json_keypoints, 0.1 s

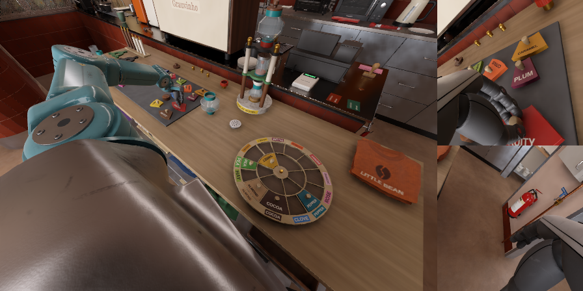R 328 -460 202, 0 0 -100, 94 -34 0, 96, tips 15 -12 123, 21 106 124, 4 106 125. L 373 737 34, 0 0 -100, -70 -72 1, 8, tips 15 -34 124, 24 -57 125, 7 -58 125. Base. Head 52 52. Camera 113 59 522, 39 49 -78, 78 -62 0
{"right": {"points": [328.0, -459.6, 322.3, 273.1, -439.7, 202.5, 382.1, -479.4, 202.2], "thumb": [15.0, -12.0, 123.1], "index": [21.2, 105.6, 124.2], "middle": [4.1, 106.3, 125.3]}, "left": {"points": [373.3, 737.5, 153.9, 363.0, 727.0, 34.0, 382.6, 747.3, 33.9], "thumb": [15.2, -34.3, 124.0], "index": [23.7, -57.4, 125.2], "middle": [6.6, -57.6, 124.7]}, "base": [0.0, 0.0, 0.000], "head": [0.902, 0.901]}

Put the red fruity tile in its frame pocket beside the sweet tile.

{"right": {"points": [327.9, -459.6, 322.3, 273.1, -439.8, 202.5, 382.1, -479.5, 202.2]}, "left": {"points": [372.1, 736.0, 168.1, 365.0, 728.9, 48.2, 379.1, 743.2, 48.1], "thumb": [16.1, -41.4, 121.8], "index": [22.9, -54.1, 123.8], "middle": [6.6, -54.4, 123.8]}, "base": [0.0, 0.2, 0.000]}
